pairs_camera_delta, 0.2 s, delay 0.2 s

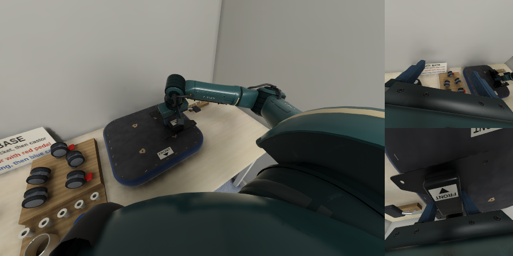R -93 -39 590, -19 44 88, -83 40 -38, 54. L -529 -7 12, -28 -35 89, 96 -15 24, 110. Base. Head -34 46. Camera 519, 0 -69 -72

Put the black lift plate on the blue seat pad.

R: position x=-62 y=+32 z=-11 rotation rx=+0.3 ry=-0.2 rz=+0.0 grip=-12 | L: position x=+0 y=+0 z=-1 | base forward=+0 left=+0 turn_left=+0.0 | head pan=+0.2 tilt=+0.0
